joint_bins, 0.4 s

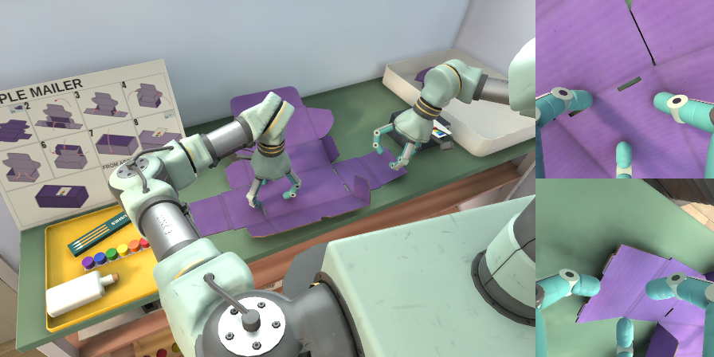R joints 83 53 -91 94 -103 85 98, 508 -253 33, -1 34 -94, -9 94 34, 48, tips 0 -35 134, 27 15 132, -26 15 133. L joints 74 23 -79 97 -145 118 37, 494 78 12, 1 0 -100, 99 10 1, 68, tips 0 41 141, 39 -22 141, -35 -21 140. Torso joints 314. Base. Camera -54 230 665, 67 -18 -73, -26 -97 0

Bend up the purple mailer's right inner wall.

109 138 153 115 176 118 92 74 128 131 126 128 128 128 128 128 128 128 128 128 128 128 128 128 96 128 128 128 128 128 128 128 128 128 128 128 128 128
